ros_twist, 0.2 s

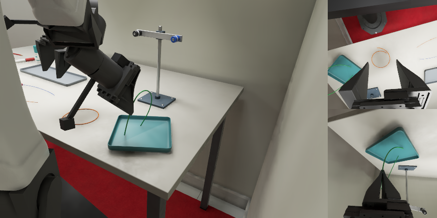R 371 -152 114, 71 -16 -68, 18 98 -5, 2. L 322 104 170, -5 3 -100, 2 100 3, 75. Camera 33 -506 373, 72 53 -46, 61 -79 5

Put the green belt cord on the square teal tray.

right_twist: {linear: {x: 0.015, y: -0.020, z: -0.062}, angular: {x: 0.14, y: 0.52, z: -0.43}}
right_gripper: {position: 0.000}
left_twist: {linear: {x: 0.000, y: 0.000, z: 0.000}, angular: {x: 0.00, y: 0.00, z: 0.00}}
left_gripper: {position: 0.075}
